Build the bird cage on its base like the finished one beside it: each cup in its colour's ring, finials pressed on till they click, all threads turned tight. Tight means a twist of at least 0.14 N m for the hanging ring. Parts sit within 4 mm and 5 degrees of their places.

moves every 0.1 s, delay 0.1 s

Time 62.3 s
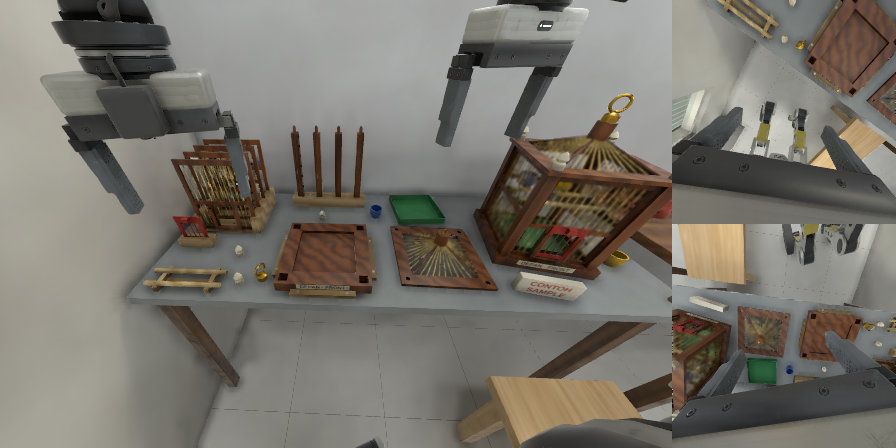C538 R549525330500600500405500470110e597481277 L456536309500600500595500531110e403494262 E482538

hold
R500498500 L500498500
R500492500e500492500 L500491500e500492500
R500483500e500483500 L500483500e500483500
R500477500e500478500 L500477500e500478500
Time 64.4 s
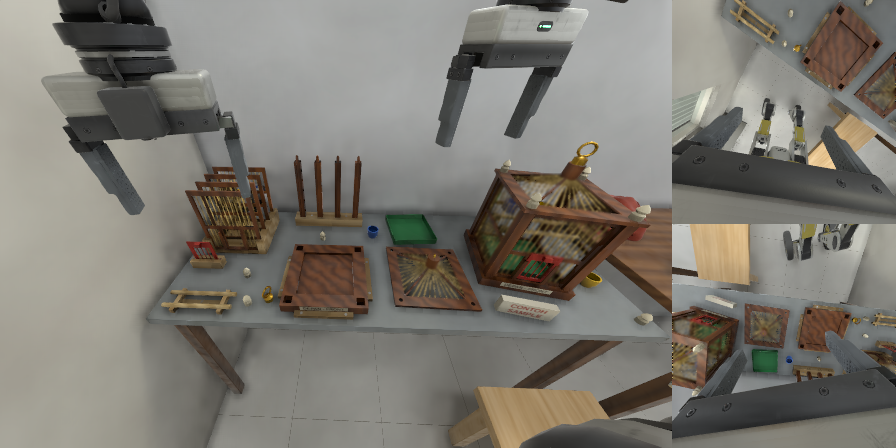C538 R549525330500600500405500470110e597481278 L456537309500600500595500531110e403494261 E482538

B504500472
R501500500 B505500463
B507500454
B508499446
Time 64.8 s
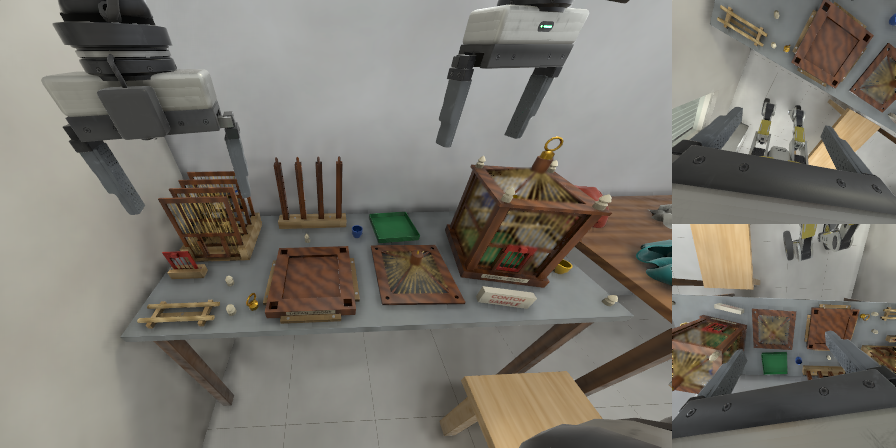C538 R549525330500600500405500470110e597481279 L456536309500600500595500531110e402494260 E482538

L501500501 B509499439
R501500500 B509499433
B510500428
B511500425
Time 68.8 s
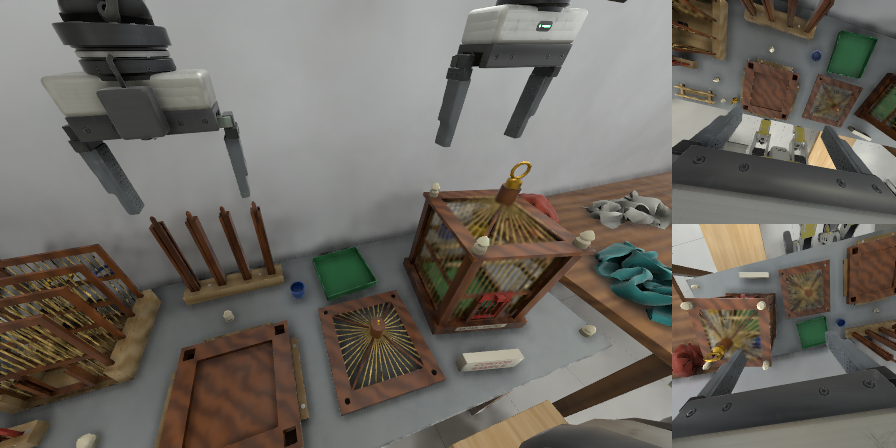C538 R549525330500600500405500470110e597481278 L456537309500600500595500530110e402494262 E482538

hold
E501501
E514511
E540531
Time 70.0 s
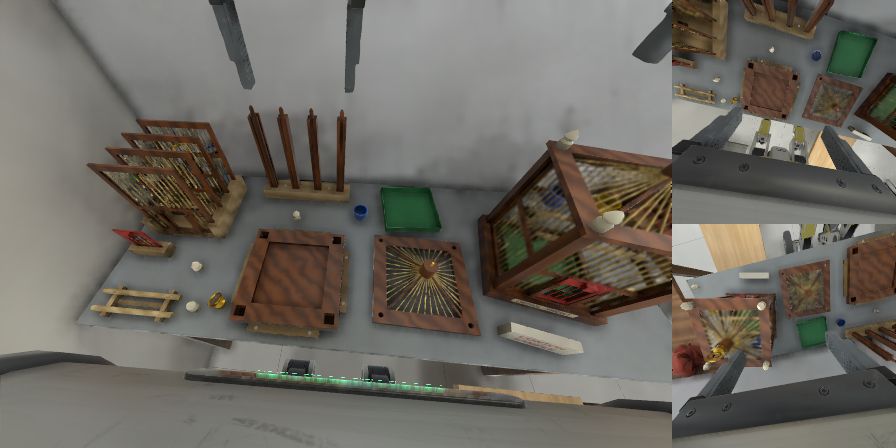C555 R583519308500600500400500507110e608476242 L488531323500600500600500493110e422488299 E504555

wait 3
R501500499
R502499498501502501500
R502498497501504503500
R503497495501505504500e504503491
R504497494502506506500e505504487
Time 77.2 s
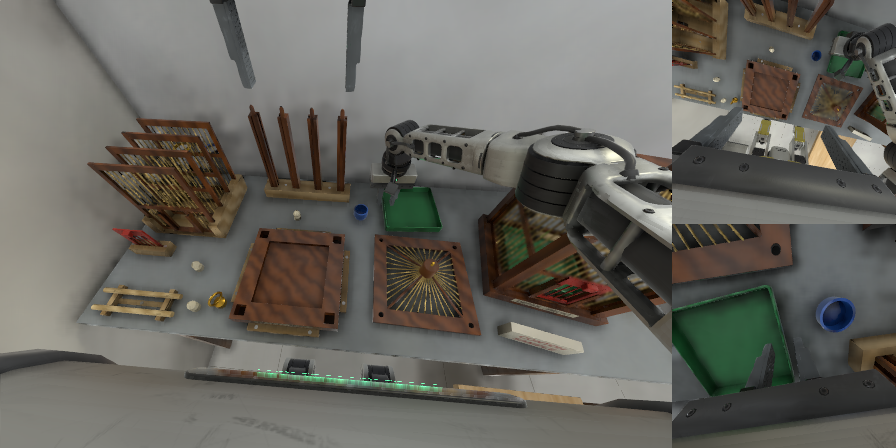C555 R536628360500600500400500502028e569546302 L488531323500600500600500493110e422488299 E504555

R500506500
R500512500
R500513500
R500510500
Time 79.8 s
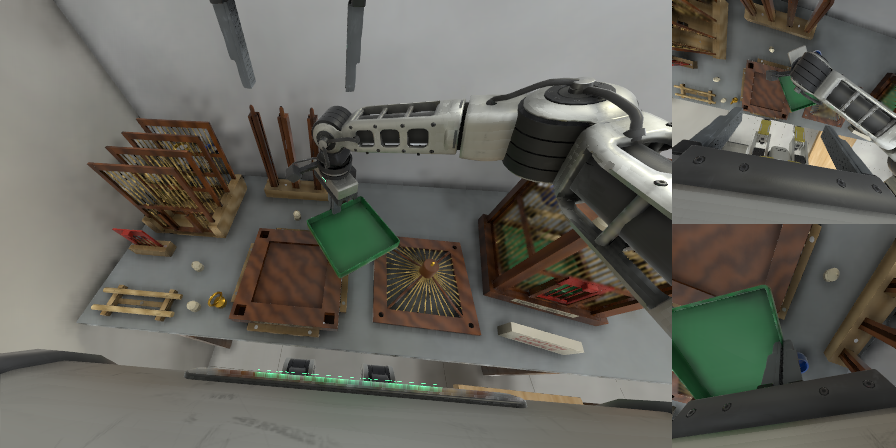C555 R496610338500600500456500590002e558535305 L488531323500600500600500493110e422488299 E504555

R455508475500531501500
R464516479500525500500
R475522485499518500500
R487524492499511500500
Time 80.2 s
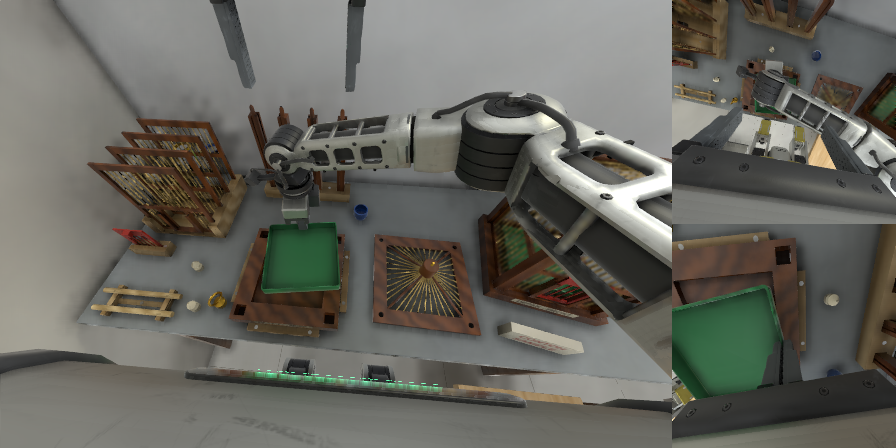C555 R478613327500600500498500600002e543538304 L488531323500600500600500493110e422488299 E504555

R496522498500505500500
R499516500
R500509500
R500505500
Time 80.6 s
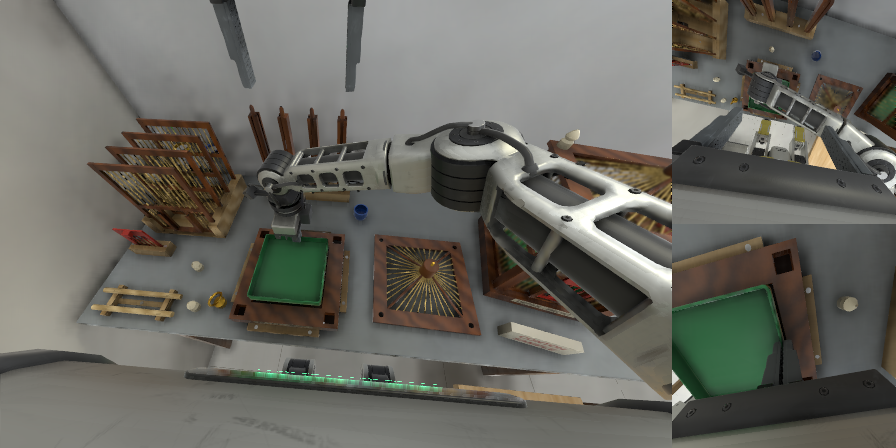C555 R475622325500600500509500600002e538544302 L488531323500600500600500493110e422488299 E504555

hold
R500501500
hold
hold
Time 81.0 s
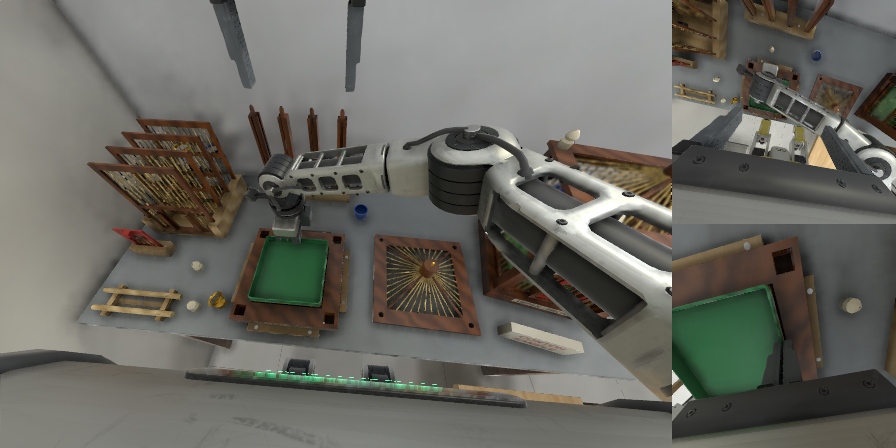C555 R475624325500600500509500600002e538545302 L488531323500600500600500493110e422488299 E504555

hold
R500500500
R501503501
R501505501
R500506500
R500506500
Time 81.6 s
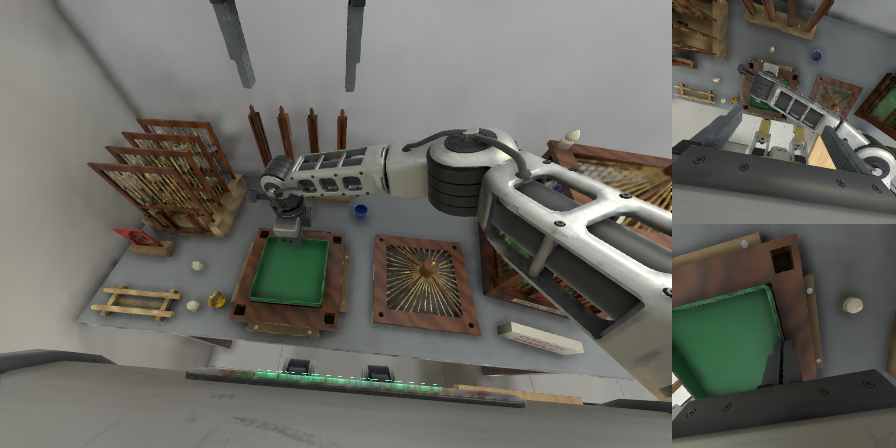C555 R475625326500600500509500600002e538545301 L488531323500600500600500493110e422488299 E504555

R500506500
R500505500
R500505500
R500503500
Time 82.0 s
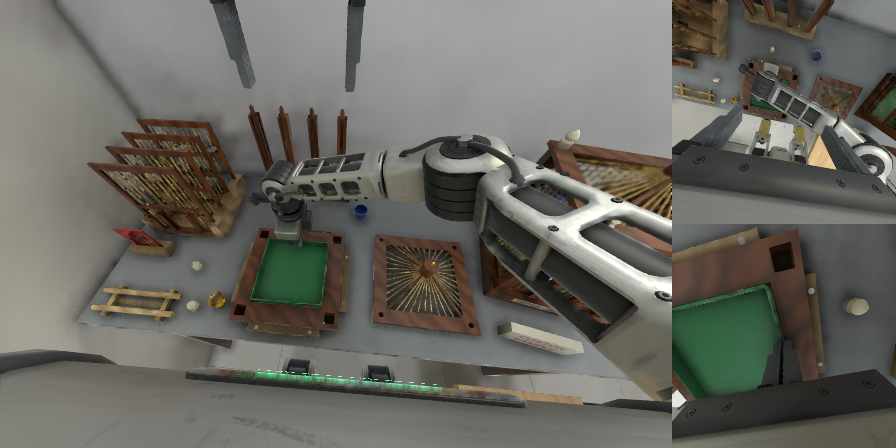C555 R475628326500600500509500600002e537547301 L488531323500600500600500493110e422488299 E504555

hold
hold
R500500500
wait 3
R500500500500500500518 L500500500500500500460
R500501500 L500500500500500500460
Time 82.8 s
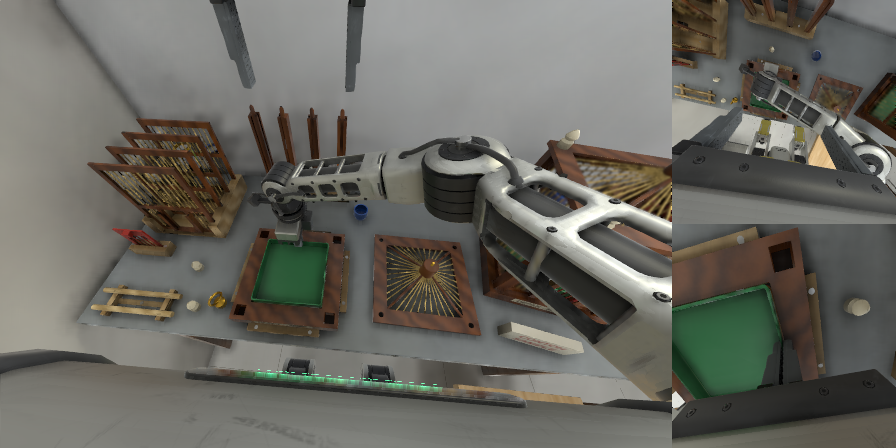C555 R475628326500600500508500600002e537547301 L488531323500600500600500493110e422488299 E504555

R500502499500501500500 L500500500500500500460
L500500500500500500471
hold
hold
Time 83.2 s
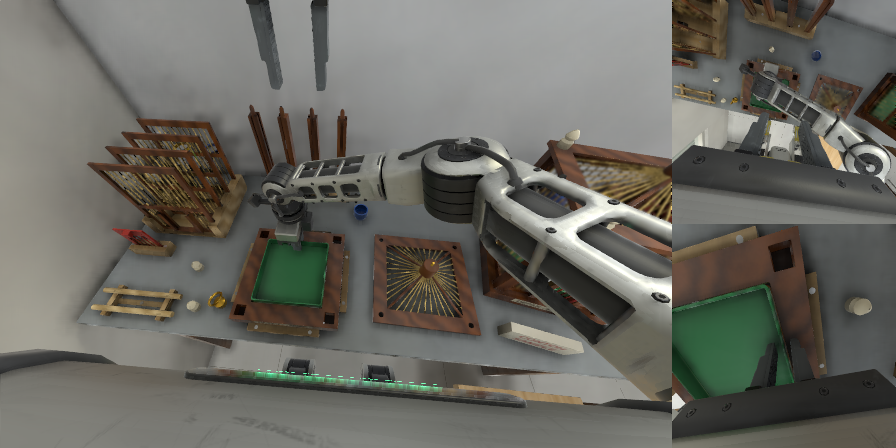C555 R475629326500600500509500600020e537547301 L488531323500600500600500493042e422488299 E504555

R500496500 L500498501
R501482500 L500491506501500500500
R506470498 L499487514503500500500
R521469493 L498496527504500500500
R537476487 L497510539506500500500
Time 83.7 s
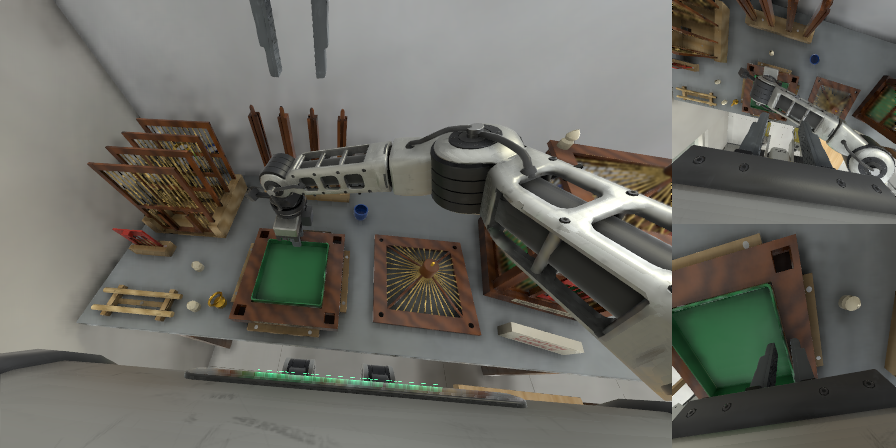C555 R476622325500600500509500600020e540543302 L488528326500600502600500493042e423488299 E504555

R551487483 L497524548508501499500
R559496479 L496532551509501499500e503516510
R563504477 L496537550510500499500e503517510
R563509477 L497540548511500499500e503519510
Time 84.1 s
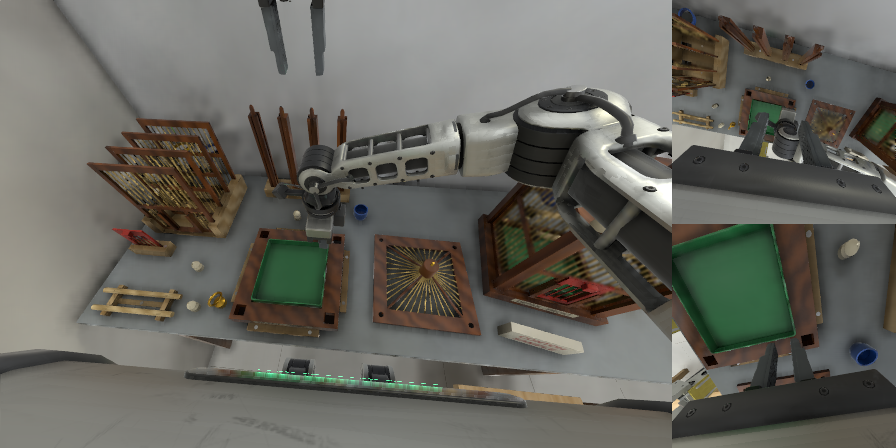C555 R496615318500600500509500600020e563536305 L487536345501599512600500492042e425493303 E504555

R562512477 L497543546511501499500
R559514478 L498545543510501499500
R550514481 L499547538509500500500
R537513485 L500547532508500500500
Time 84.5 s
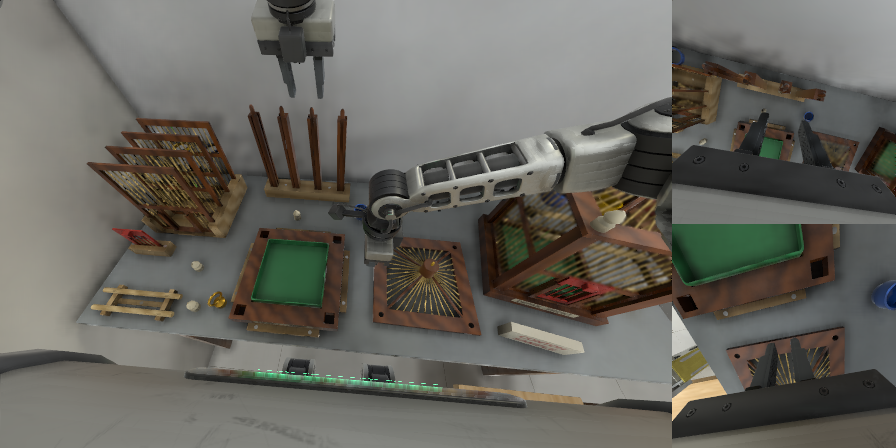C555 R523619308500600500509500600020e588535298 L485554365503596527600500492042e426502307 E504555

R521508492 L500543524
R509504497 L501538517502500499500
L501533512
L501526509
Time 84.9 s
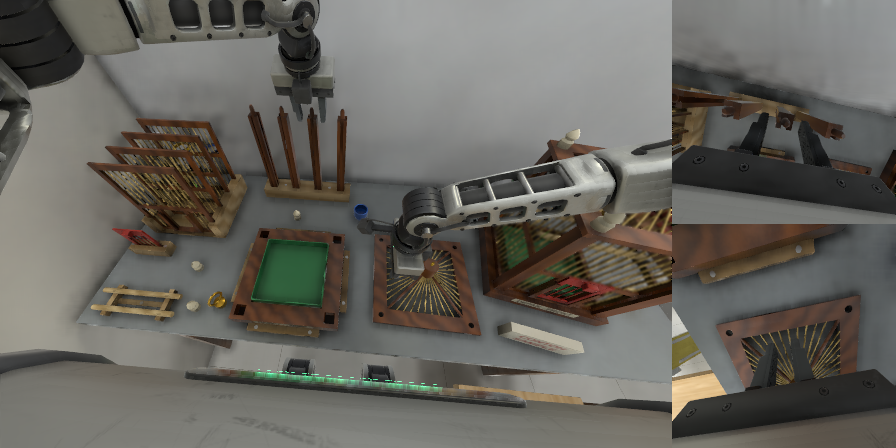C555 R534623304500600500509500600020e597536292 L485573377503594533600500492042e430513311 E504555

L501516505
L500507503
L500502501
hold
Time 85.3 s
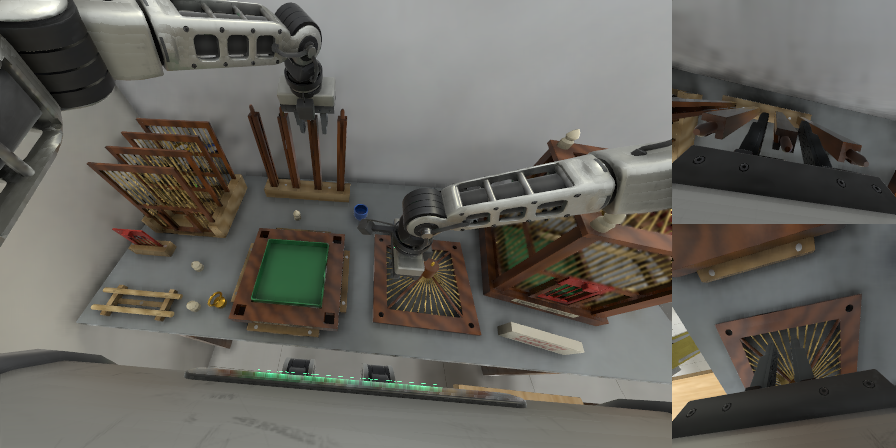C555 R534623304500600500509500600020e597536292 L486581379503594534600500492042e432517312 E504555

hold
hold
L500500500500500500460
L500500500500500500460
L500500500500500500460
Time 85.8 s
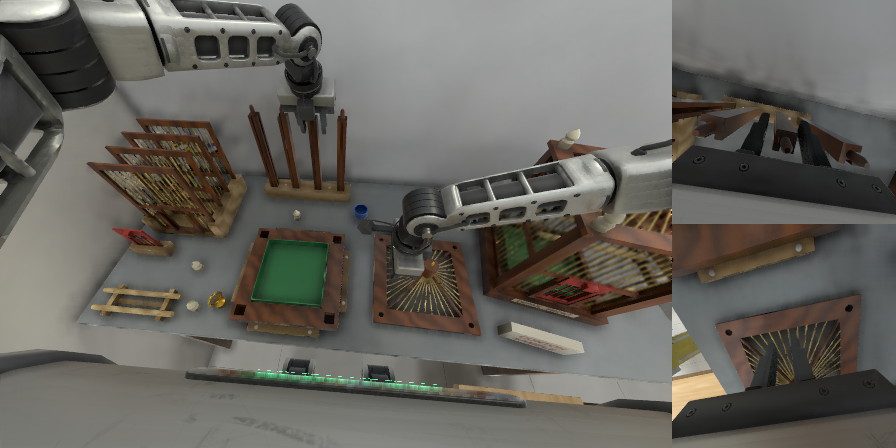C555 R534623304500600500509500600020e597536292 L486581379503594534600500492024e432517312 E504555

hold
L500497500
L500485500
L500473500501501500500
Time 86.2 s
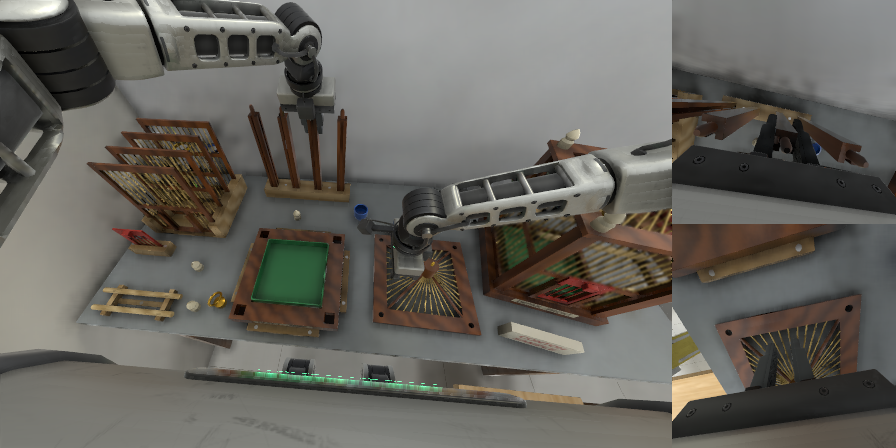C555 R534623304500600500509500600020e597536292 L486578379503594534600500492021e432516312 E504555

L501466500
L501464498
L503465490
L506468480
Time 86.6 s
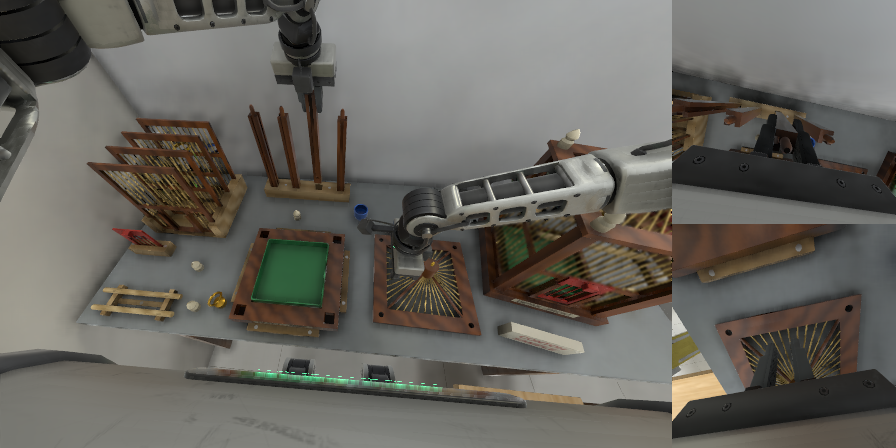C555 R534623304500600500509500600020e597536292 L486565378503594535600500491021e432511311 E504555

L511475464e489477491
L515483450
L516492443
L517501442
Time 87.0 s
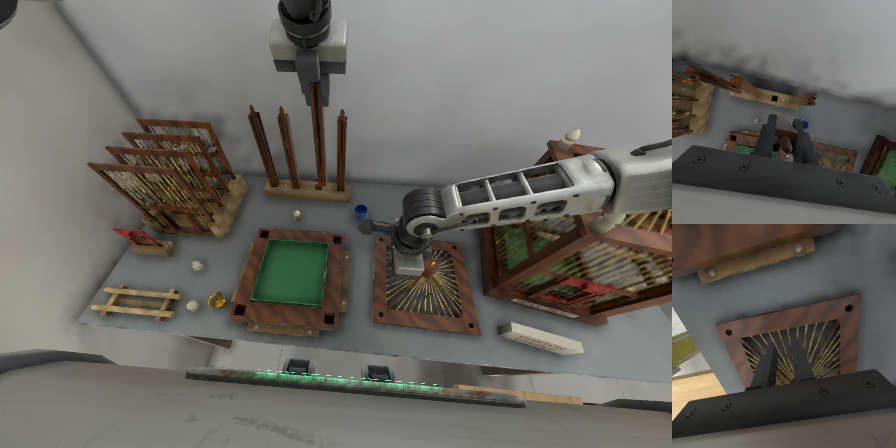C555 R534623304500600500509500600020e597536292 L491555361503594535600500491021e427502307 E504555

L518509443
L517516446
L514524457e507500502
L509530470e509504504
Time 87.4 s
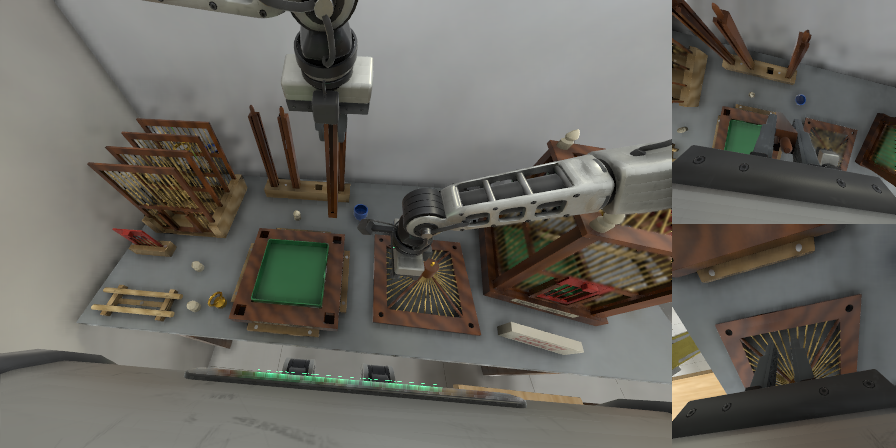C555 R534623304500600500509500600020e597536292 L498560337503594535600500491021e426498306 E504555

L505529484e507508505
L502524494e504510505
L501516500e502507503
L500509501
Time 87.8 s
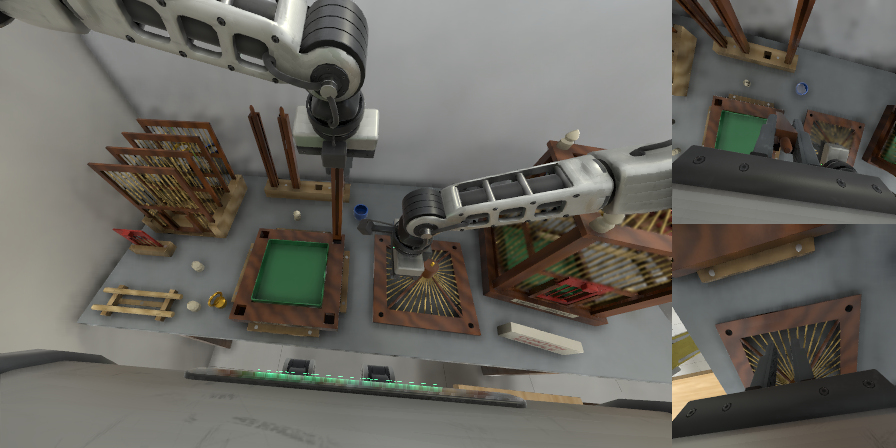C555 R534623304500600500509500600020e597536292 L500572331503594535600500491021e429502308 E504555

L500504500
L500502500
L500501500
hold
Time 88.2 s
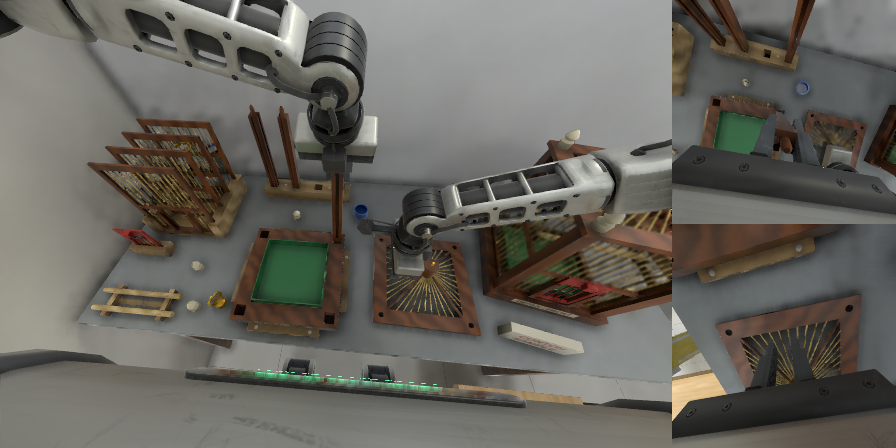C555 R534623304500600500509500600020e597536292 L500573332503594535600500491021e429502308 E504555

hold
L500500500
L500502500499499500500
L499505499
L499506499
L500506500
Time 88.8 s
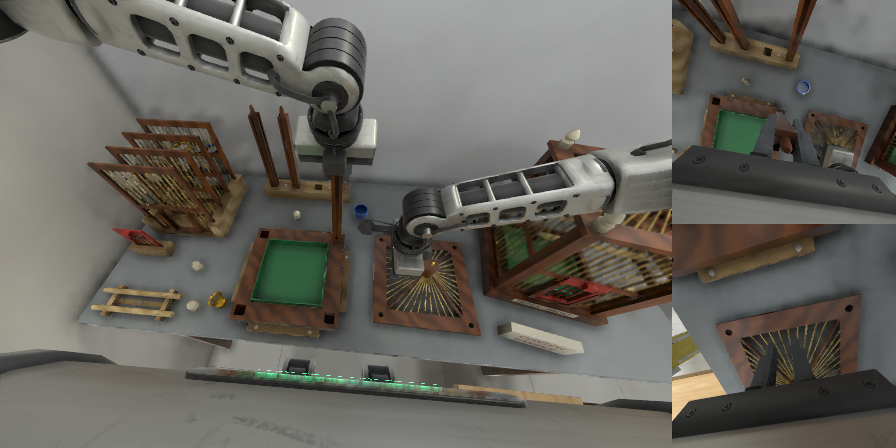C555 R534623304500600500509500600020e597536292 L500575331503594534600500492021e430503308 E504555

L500505500
L500505500
L500505500
L500506500
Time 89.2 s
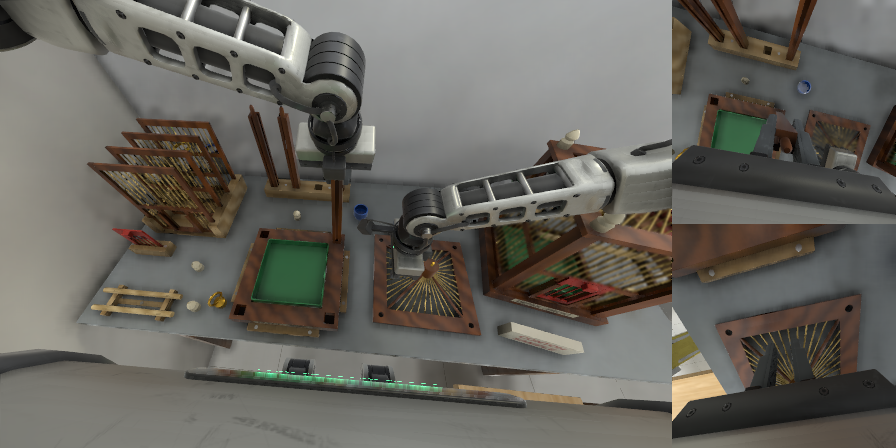C555 R534623304500600500509500600020e597536292 L500577331503594534600500492021e430504309 E504555

L500506500
L500505500
L500505499
L500504499
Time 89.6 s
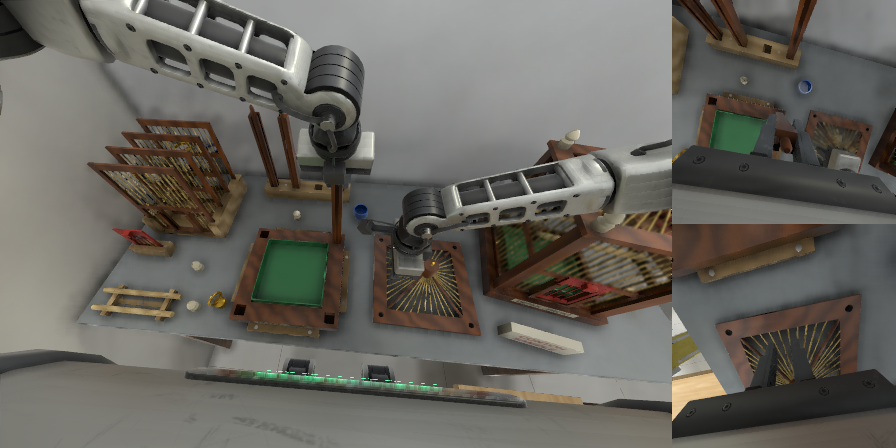C555 R534623304500600500509500600020e597536292 L500580332503594534600500492021e430505309 E504555

L500502500
L500501500
hold
hold
L500501500500500500521
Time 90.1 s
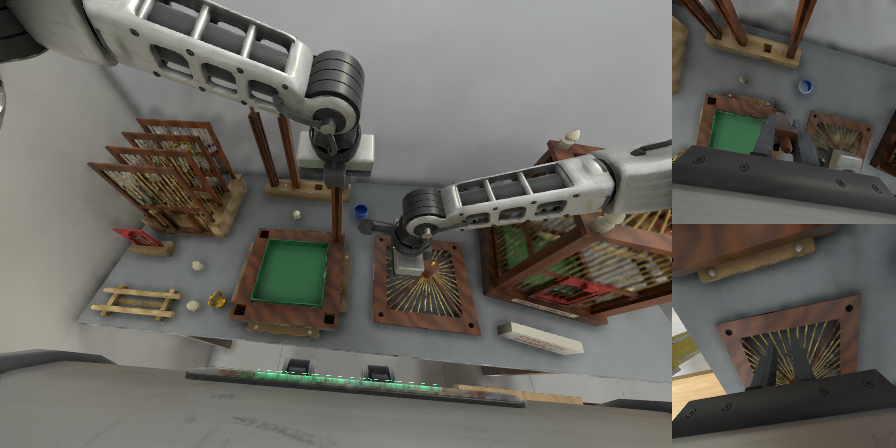C555 R534623304500600500509500600020e597536292 L500580331503594534600500492021e430506309 E504555

hold
hold
hold
L500492497
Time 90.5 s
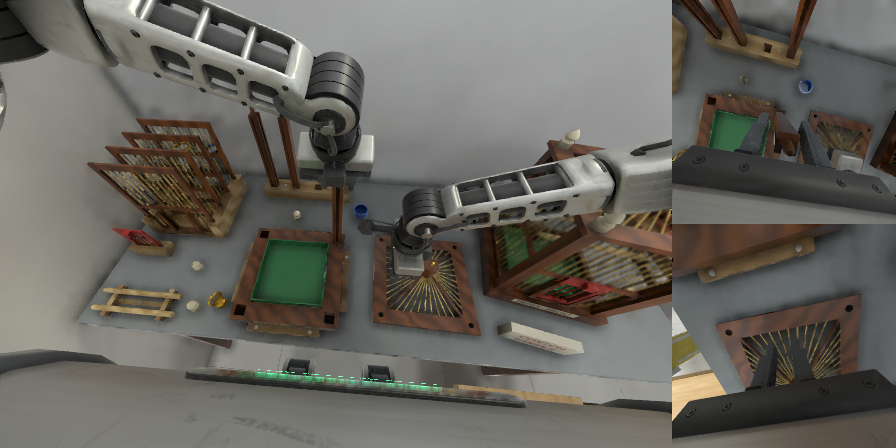C555 R534623304500600500509500600020e597536292 L500581331503594534600500492042e430506309 E504555

L499477492
L498464489
L497459489499500500500
L493459498497500500500
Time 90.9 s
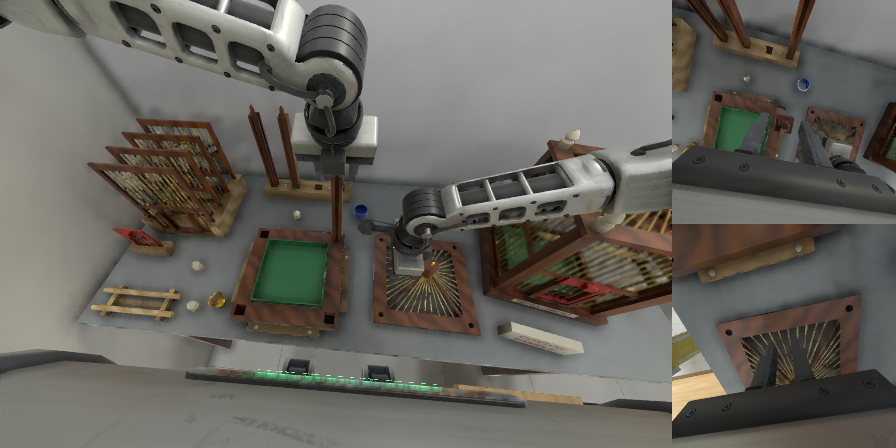C555 R534623304500600500509500600020e597536292 L499567327503594533600500492042e428499306 E504555

L486462513496500501500
L479467529494500501500
L474474539493500501500
L472480545492500501500
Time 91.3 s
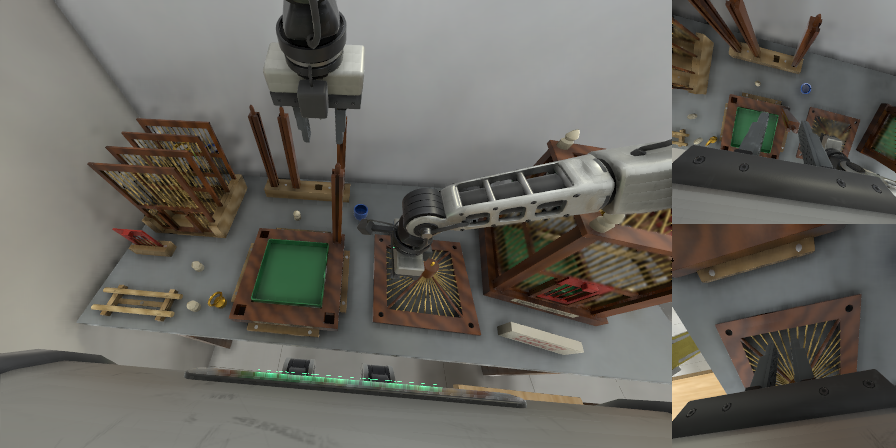C555 R534623304500600500509500600020e597536292 L493554336502596527600500492042e422497304 E504555

L472485548492500501500e500504502
L472491550492500501500e507506505
L472497550492500501500e515510509
L473505548492500501500e521514511
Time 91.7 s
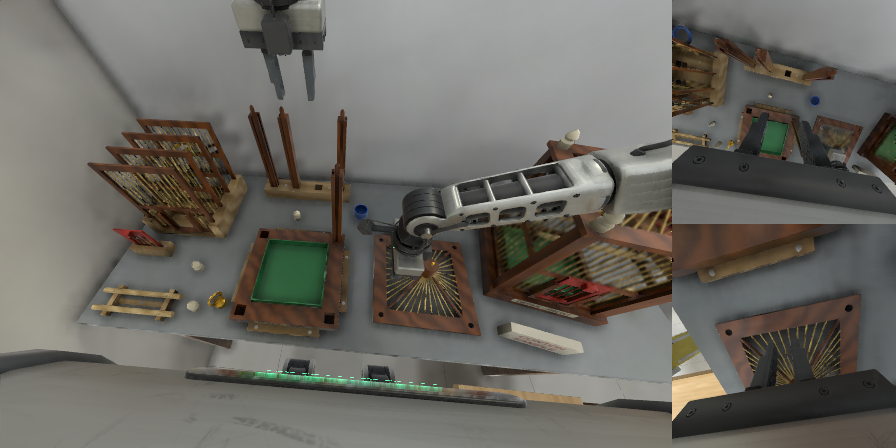C555 R534623304500600500509500600020e597536292 L480548357501599514600500492042e422499305 E504555

L476513543493500501500e525516512
L479521538494500501500
L484533530495500501500
L489544521496500501500
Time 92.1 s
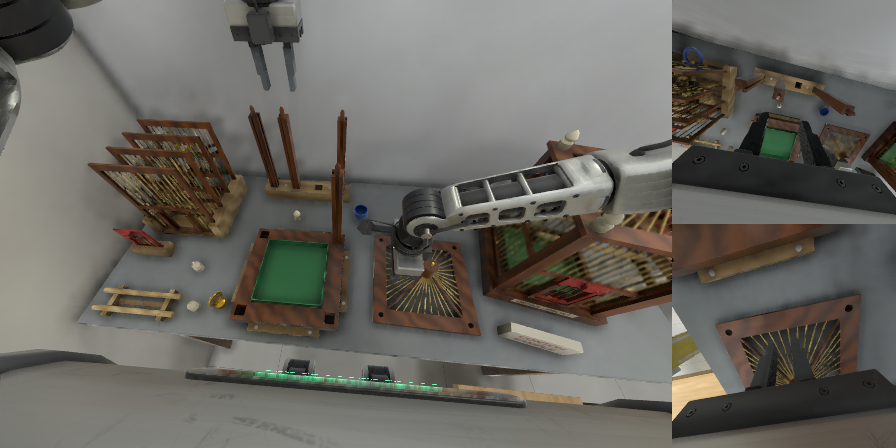C555 R534624304500600500509500600020e597536292 L470557375501600502600499492042e436509311 E504555

L494545511
L498540504
L500533500
L501527500
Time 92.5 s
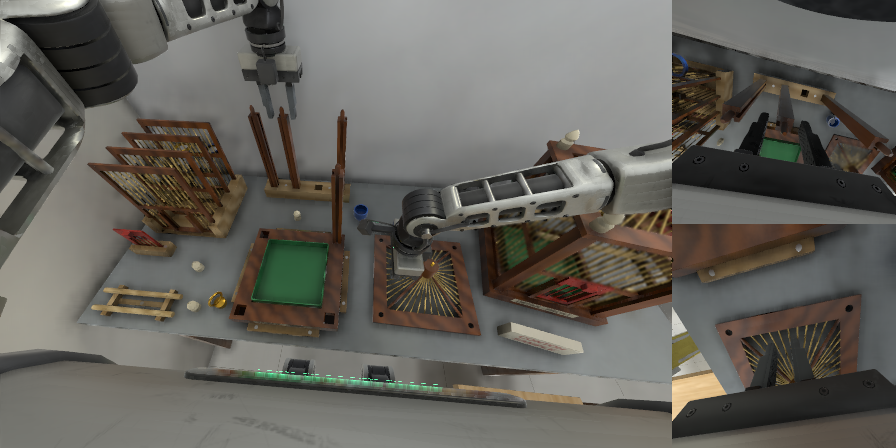C555 R534624304500600500509500600020e597536292 L468573378500600500600500492042e438517313 E504555

L500517500
L500507500500500500500
L500502500
hold
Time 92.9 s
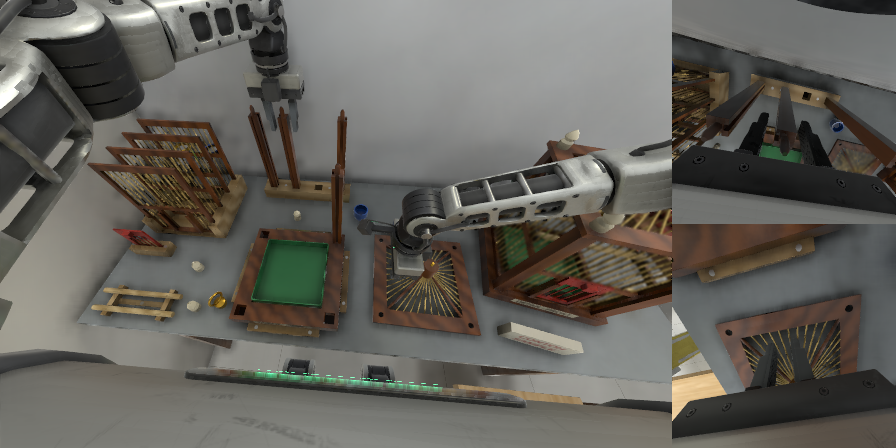C555 R534624304500600500509500600020e597536292 L468579378500600500600500492042e437521313 E504555

hold
L500500500500500500460
L500500500500500500460
L500500500500500500472
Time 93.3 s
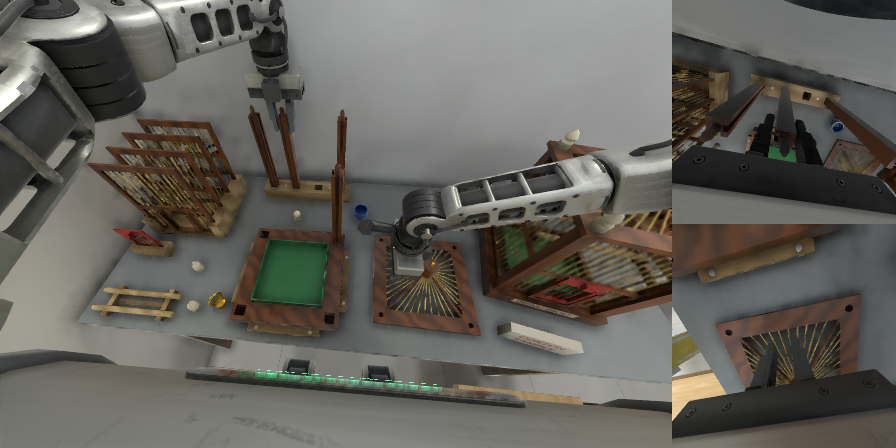C555 R534624304500600500509500600020e597536292 L468579378500600500600500492021e437521313 E504555

hold
hold
L500491500
L501477500500501500500
L501465500
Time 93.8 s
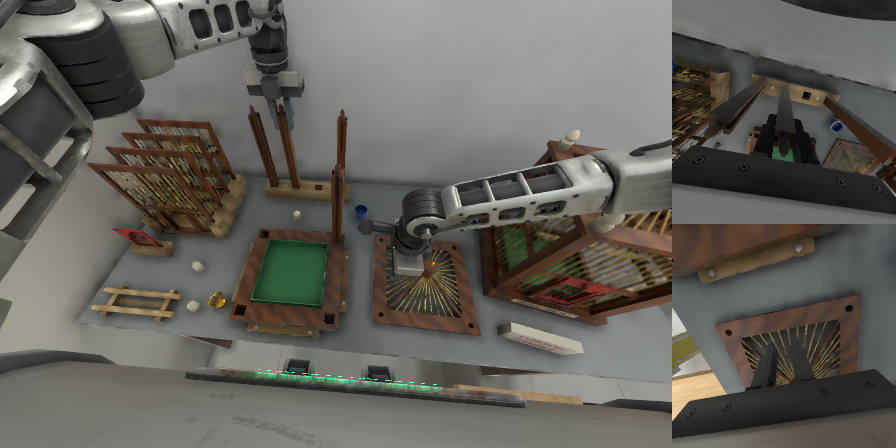C555 R534624304500600500509500600020e597536292 L468577378500600500600500492021e437520313 E504555

L501461499500501500500
L503463490500505500500
L506467477500510500500
L509473463500515500500
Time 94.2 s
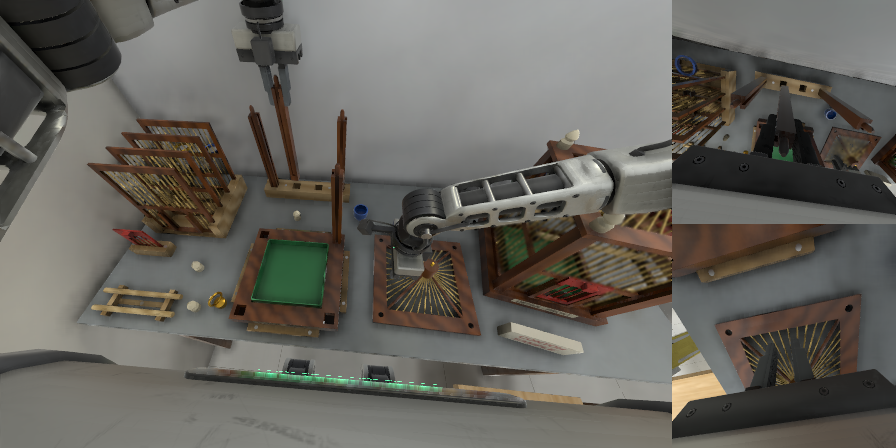C555 R534624304500600500509500600020e597536292 L469561375500600500599500486021e437513312 E504555

L512481452499519500500e465481487
L515487445499522500500
L516491440499526500500
L517494437499529500500
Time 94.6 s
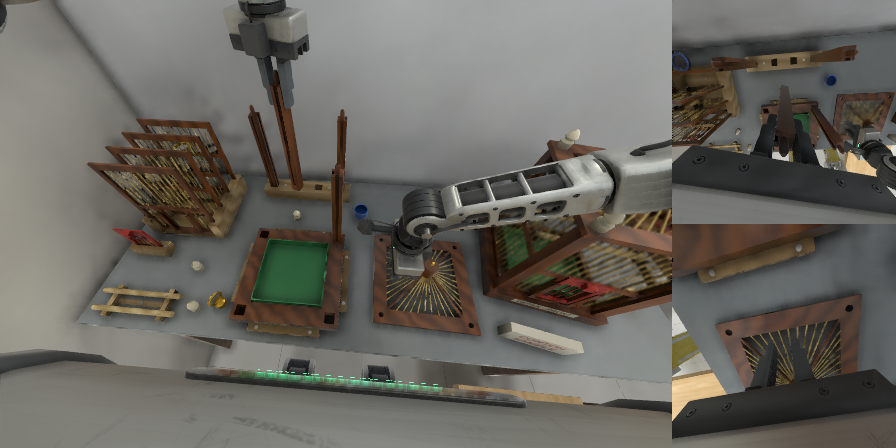C555 R534623304500600500509500600020e597536292 L475553354500600501590501457021e423504307 E504555

L518497436499531500500
L518499435499532500500e489494493
L518502435499533500500e494494495
L518504435499532500500e500496498
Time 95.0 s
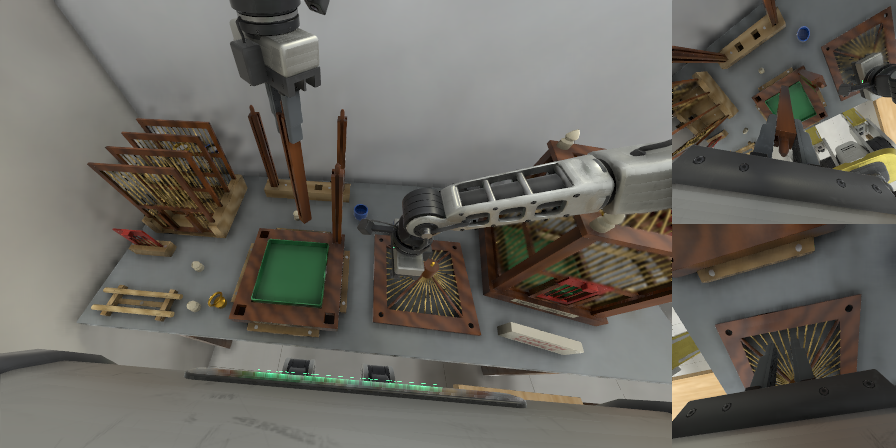C555 R534623304500600500509500600020e597536292 L482552326499600501561501421021e415502303 E504555

L519506436499531500500e506497502
L519509436499530500500e513497505
L519514436499528499500e520498507
L517519441499525499500e526500509
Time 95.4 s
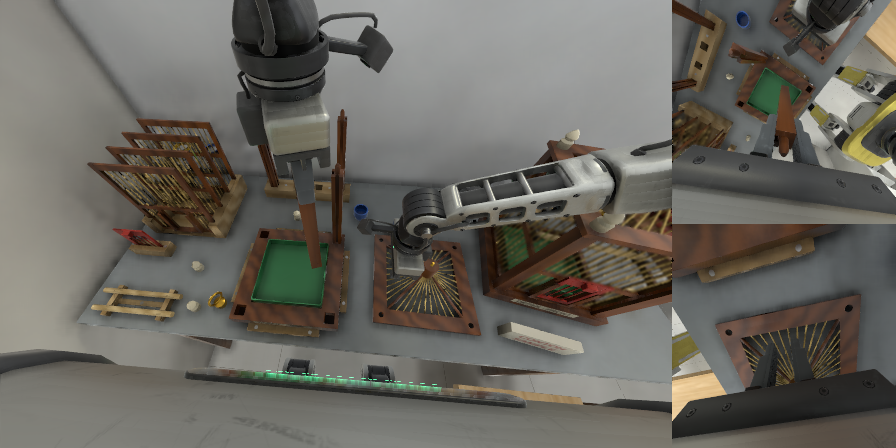C555 R534623304500600500509500600020e597536292 L490555298499600501520501402021e417500303 E504555

L514524451499521500500e529504511
L511528464499515500500e527508510
L507528481499508500500e518510508
L503523493499504500500
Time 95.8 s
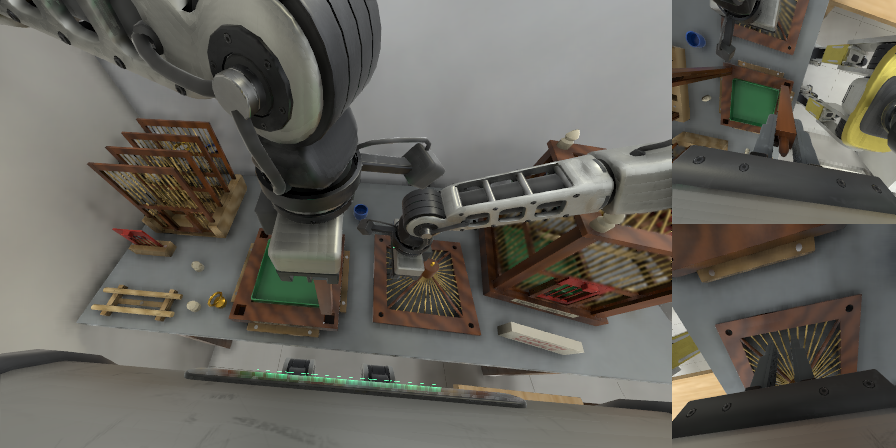C555 R534623304500600500509500600020e597536292 L495565280500600501493501400021e428500307 E504555

L500515498
L500508500
L500504500
L500502500
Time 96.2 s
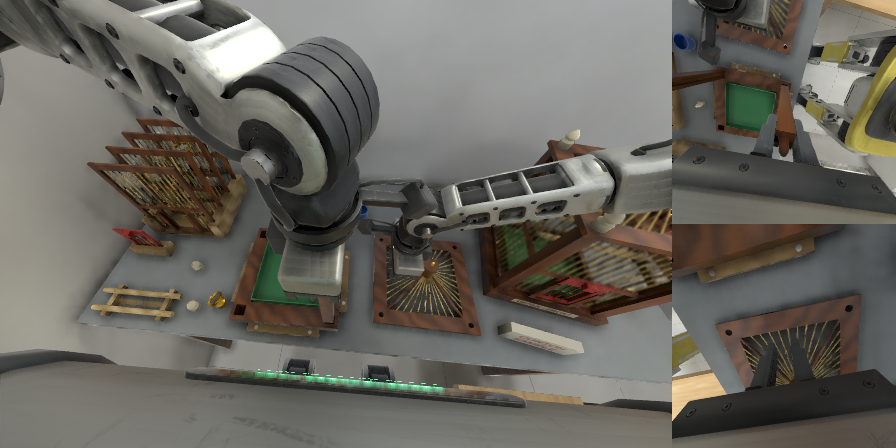C555 R534623304500600500509500600020e597536292 L496571279500600500491500400021e431504309 E504555

hold
hold
L501501500
L501503500500499500500
L500504500
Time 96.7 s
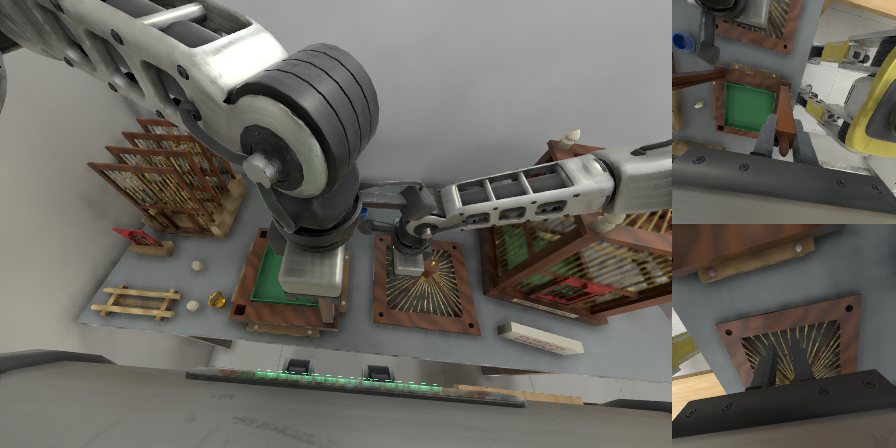C555 R534623304500600500509500600020e597536292 L496572279500600500491500400021e431505309 E504555

L500505500
L500506500
L500505500
L500505500
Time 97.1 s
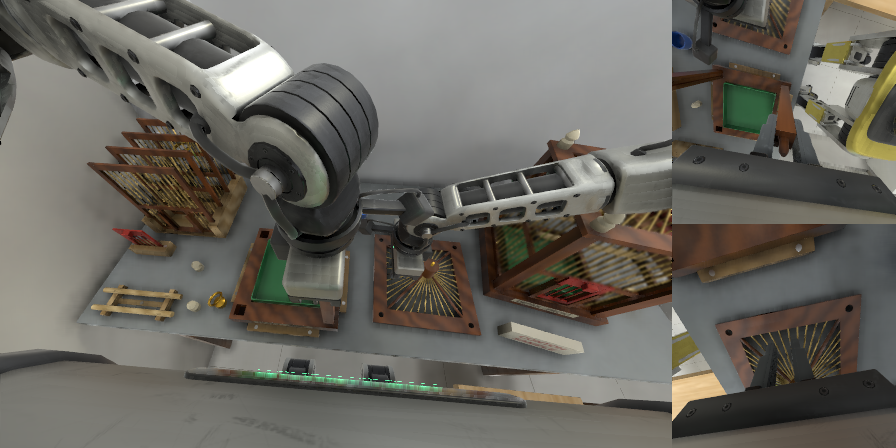C555 R534623304500600500509500600020e597536292 L496574279500600500491500400021e432506309 E504555

L500506500
L500506500
L500505500
L500505500
